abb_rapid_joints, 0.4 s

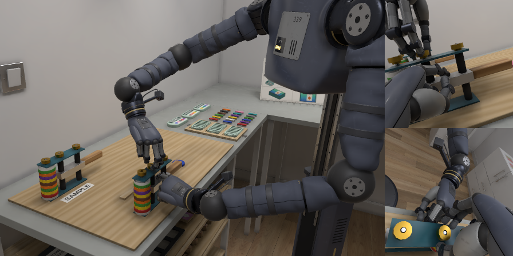R joints 56 32 -77 82 98 -67 -74, 470 -76 997, 1 0 -100, -39 92 0, 29, tips 15 24 124, 24 69 125, 6 69 125, -10 41 66, -22 40 59. L joints 3 12 -34 75 103 -33 -75, 416 -60 893, 4 -69 -73, -64 54 -54, 0, tips 33 -78 94, 29 -109 121, 6 -40 64, -10 -37 59, -22 -38 54. Torso joints 911. Camera 623 767 1423, -29 -89 -35, -96 29 4
T_ROB_R: MoveAbsJ [55.7,32.2,-76.7,82.3,98.0,-66.7,-74.2], vmax, fine, tool0;
T_ROB_R: g_MoveTo 29.4;
T_ROB_R: Set_thumb [15.1,24.4,124.5];
T_ROB_R: Set_index [24.2,69.1,125.2];
T_ROB_R: Set_middle [6.1,68.5,125.3];
T_ROB_R: Set_ring [-9.7,40.5,65.7];
T_ROB_R: Set_little [-21.8,39.7,58.8];
T_ROB_L: MoveAbsJ [3.1,11.5,-34.1,75.2,103.2,-33.1,-75.3], vmax, fine, tool0;
T_ROB_L: g_MoveTo 0.0;
T_ROB_L: Set_thumb [32.5,-78.3,94.3];
T_ROB_L: Set_index [28.7,-109.4,121.2];
T_ROB_L: Set_middle [5.5,-40.1,63.9];
T_ROB_L: Set_ring [-9.7,-37.3,58.8];
T_ROB_L: Set_little [-22.2,-37.6,54.5];
Set_torso [910.7];

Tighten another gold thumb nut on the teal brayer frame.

T_ROB_R: MoveAbsJ [63.6,16.5,-84.0,62.5,101.1,-94.1,-118.3], vmax, fine, tool0;
T_ROB_R: g_MoveTo 29.0;
T_ROB_R: Set_thumb [15.2,24.5,124.5];
T_ROB_R: Set_middle [6.1,68.3,125.2];
T_ROB_R: Set_ring [-9.7,40.5,65.9];
T_ROB_R: Set_little [-20.8,38.6,59.8];
T_ROB_L: MoveAbsJ [3.9,12.1,-35.7,74.3,100.9,-31.8,-72.4], vmax, fine, tool0;
T_ROB_L: Set_thumb [32.9,-78.1,94.3];
T_ROB_L: Set_index [21.8,-84.4,126.2];
T_ROB_L: Set_middle [5.6,-40.1,63.8];
T_ROB_L: Set_ring [-9.7,-37.4,58.6];
T_ROB_L: Set_little [-21.6,-36.8,54.8];
Set_torso [909.4];
